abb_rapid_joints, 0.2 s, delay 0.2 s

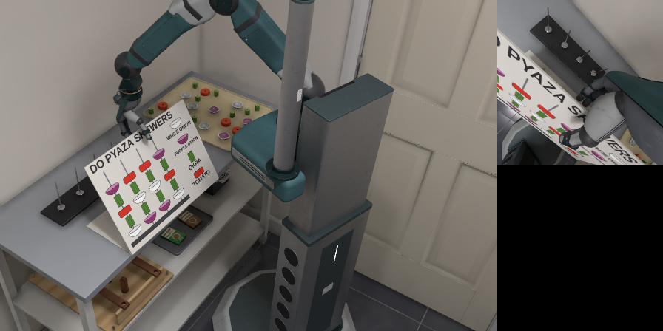R joints -44 34 103 43 26, 374 346 242, -57 -19 -80, 76 24 -60, 62, tips 15 8 124, 21 85 125, 4 85 125. Torso joints 767. Base. Camera -851 987 1345, 56 -50 -66, -63 -78 5
MoveAbsJ [-44.2,34.0,103.0,43.2,26.4], vmax, fine, tool0;
g_MoveTo 61.7;
Set_thumb [15.3,8.2,124.1];
Set_index [20.8,85.1,125.3];
Set_middle [3.7,84.8,125.2];
Set_torso [766.9];
Set_base [0.0,0.0,0.0];

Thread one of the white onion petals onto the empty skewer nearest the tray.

MoveAbsJ [-42.2,32.3,96.1,51.4,24.7], vmax, fine, tool0;
Set_thumb [15.4,8.3,124.1];
Set_index [20.8,85.8,125.3];
Set_middle [3.7,85.0,125.2];
Set_base [0.1,0.0,0.0];
